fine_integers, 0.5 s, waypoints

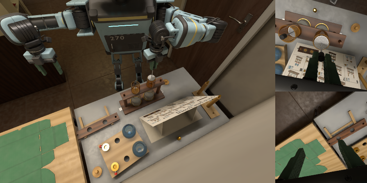R 400 -387 1098, 18 0 -98, 1 100 0, 70. L 400 143 1077, 1 0 -100, -34 94 -1, 13. Base. Camera 866 4 1604, -51 6 -86, 11 99 0
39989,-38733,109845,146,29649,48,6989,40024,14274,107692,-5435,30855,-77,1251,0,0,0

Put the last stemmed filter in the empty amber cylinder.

39952,-38687,109882,143,29644,46,6989,40063,14287,106529,-5435,30841,-108,51,2,15,0
